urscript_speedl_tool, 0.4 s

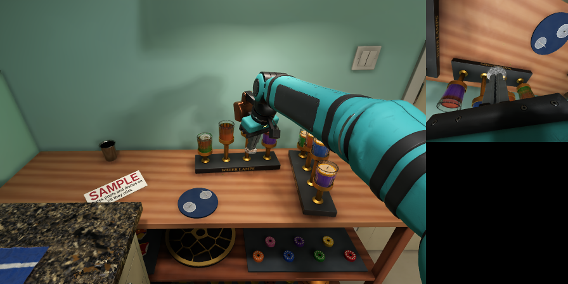R 122 435 678, -14 96 23, -87 -1 -50, 2. Base. Camera 609, -1 53 85, 100 2 0

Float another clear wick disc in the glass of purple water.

speedl(in_tool([-0.096, -0.188, -0.063, 0.19, 0.06, 0.66]), a=5)
rq_move(255)
set_base([0.000, 0.000, 0.000])
